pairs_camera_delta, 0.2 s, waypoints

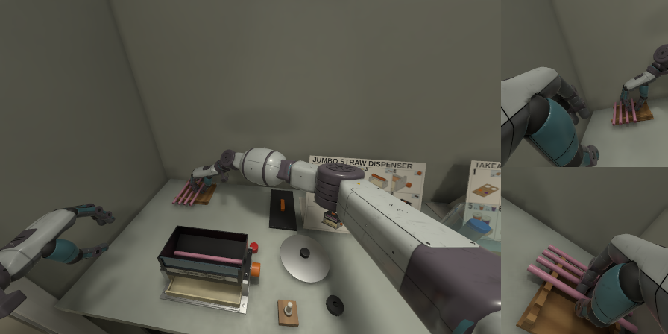R -261 116 853, -30 78 55, -94 -32 -5, 7, tips 21 45 153, 30 72 154, 6 72 154. L -386 173 435, 16 40 90, 22 88 -42, 46, tips 21 -24 153, 30 -91 155, 6 -91 154. Base. Camera 588, 0 -84 -54

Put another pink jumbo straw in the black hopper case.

R: position x=+0 y=-14 z=-10 rotation rx=+0.0 ry=+0.2 rz=+0.1 grip=-7 thumb thumb_x=+1 thumb_y=+9 thumb_z=-3 index index_x=+0 index_y=-8 index_z=-3 middle middle_x=+0 middle_y=-4 middle_z=-2 | L: position x=+0 y=+0 z=+0 grip=+1 thumb thumb_x=+0 thumb_y=+0 thumb_z=+0 index index_x=+0 index_y=+0 index_z=+0 middle middle_x=+0 middle_y=+0 middle_z=+0 | base forward=+0 left=+0 turn_left=+0.0
